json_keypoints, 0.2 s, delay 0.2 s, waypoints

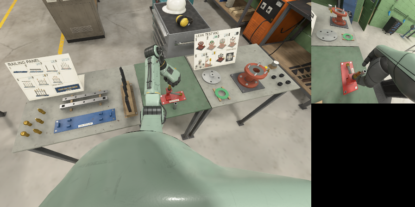R 654 -264 1081, 17 -4 -98, -64 -76 -8, 26, tips 19 25 149, 19 88 150, 8 52 89, -13 48 80. Base. Camera 97 -17 1791, 50 -13 -86, -24 -97 0
{"arm": {"points": [632.9, -258.2, 1199.3, 668.4, -245.8, 1083.0, 638.8, -281.3, 1079.4], "thumb": [19.1, 24.7, 148.6], "index": [19.3, 88.2, 149.7], "middle": [8.1, 52.3, 89.5], "ring": [-13.4, 48.4, 79.6]}, "base": [0.0, 0.0, 0.000]}

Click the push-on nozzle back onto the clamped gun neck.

{"arm": {"points": [580.3, -264.6, 1200.6, 630.1, -250.5, 1089.9, 608.7, -291.4, 1084.8], "thumb": [19.5, 24.1, 149.1], "index": [20.0, 87.9, 150.1], "middle": [8.0, 52.6, 89.2], "ring": [-13.4, 49.2, 78.8]}, "base": [-0.8, 0.0, 0.000]}
